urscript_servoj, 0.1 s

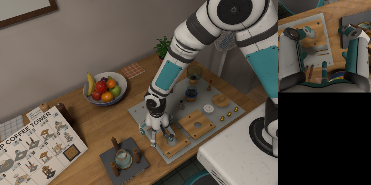R joints -33 29 129 1 22 10, 388 217 172, -1 0 -100, 92 38 -1, 120, tips 0 -68 147, 65 -21 147, 40 55 147, -40 55 147, -65 -21 147. Torso joints 778. Base. Camera -6 464 949, 62 -29 -73, -51 -85 -10
servoj([-0.5792, 0.5067, 2.2501, 0.0100, 0.3891, 0.1780])
rq_move(61)
set_thumb([0.000, -0.068, 0.147])
set_index([0.065, -0.021, 0.147])
set_middle([0.040, 0.055, 0.147])
set_ring([-0.040, 0.055, 0.147])
set_little([-0.065, -0.021, 0.147])
set_torso([0.778])
set_base([0.000, 0.000, 0.0000])

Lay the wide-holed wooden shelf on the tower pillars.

servoj([-0.5338, 0.5459, 2.2709, 0.0066, 0.3217, 0.2490])
rq_move(28)
set_thumb([0.000, -0.080, 0.147])
set_index([0.076, -0.024, 0.147])
set_middle([0.047, 0.065, 0.147])
set_ring([-0.046, 0.064, 0.147])
set_little([-0.076, -0.025, 0.147])
set_base([0.000, 0.000, 0.0001])
